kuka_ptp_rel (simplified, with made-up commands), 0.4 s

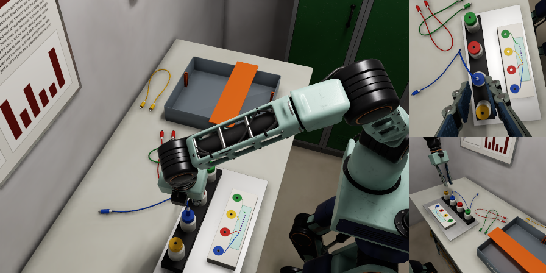R joints -65 36 -35 89 1 68 117, 457 256 214, 8 -34 -94, -99 -12 -4, 28. Torso joints 380. Base. Camera 221 807 1105, 22 -63 -74, -94 -33 0

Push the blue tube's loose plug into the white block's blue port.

PTP_REL {A1 -0.05, A2 0.00, A3 -0.01, A4 0.00, A5 -0.02, A6 0.01, A7 0.06}
SET_base({forward 1.0, left -60.4, turn_left 0.06})
